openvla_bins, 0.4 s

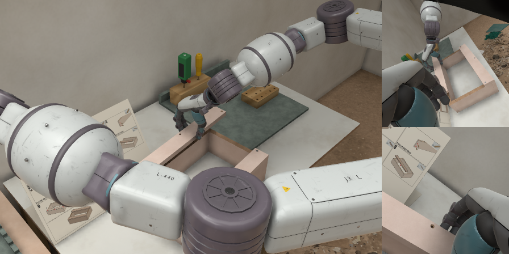R -1 12 1433, 0 77 63, -76 -41 50, 47, tips 22 23 153, 33 90 154, 9 90 154. L -254 102 935, -1 77 63, -59 51 -63, 51, tips 21 -22 153, 30 -93 155, 6 -93 155. Base. Camera 1078, 0 -77 -63

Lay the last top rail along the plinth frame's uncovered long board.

113 161 111 128 128 128 70 128 128 128 128 128 128 128 128 128 128 128 128 128 128 128 109 128 128 128 128 128 128 128 128 128 128 128 128
